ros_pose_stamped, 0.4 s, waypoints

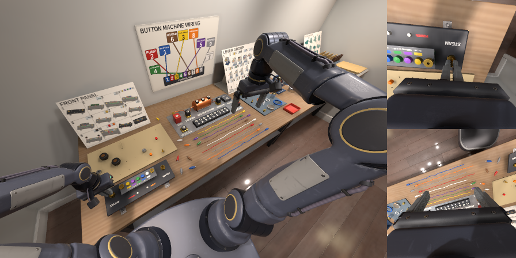R 380 -366 355, 0 0 -100, 0 100 0, 110. L 320 290 76, 0 0 -100, -24 97 0, 5. Base. Camera 46 -24 704, 62 -20 -75, -31 -95 0
right_pose: {position: {x: 0.3804, y: -0.3664, z: 0.3553}, orientation: {x: 0.000, y: -1.000, z: -0.001, w: 0.001}}
right_gripper: {position: 0.1100}
left_pose: {position: {x: 0.3205, y: 0.2896, z: 0.0762}, orientation: {x: -0.120, y: 0.993, z: -0.001, w: 0.001}}
left_gripper: {position: 0.0055}
base: {forward: 0.0000, left: 0.0000, turn_left: 0.000}

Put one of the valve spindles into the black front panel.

right_pose: {position: {x: 0.3807, y: -0.3662, z: 0.3552}, orientation: {x: 0.000, y: -1.000, z: 0.000, w: 0.001}}
left_pose: {position: {x: 0.3204, y: 0.2889, z: 0.0713}, orientation: {x: -0.120, y: 0.993, z: -0.001, w: 0.001}}
left_gripper: {position: 0.0185}
base: {forward: -0.0001, left: -0.0002, turn_left: 0.000}
